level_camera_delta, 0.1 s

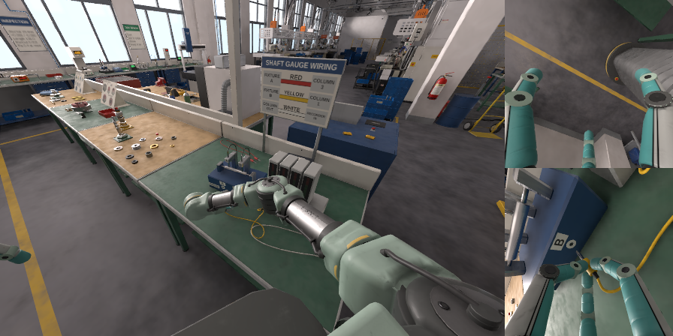R -112 606 547, 33 65 69, -28 76 -59, 9, tips 0 -10 144, 12 4 146, -14 6 146. L -476 297 107, 0 100 0, 91 0 41, 142, tips 0 82 147, 71 -41 147, -71 -41 147. Base. Head -24 37. Camera 656, 0 60 80, 100 0 0

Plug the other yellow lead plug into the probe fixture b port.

R499499501499500501491t500501499i490499496m509498496 L500500500 B500500500
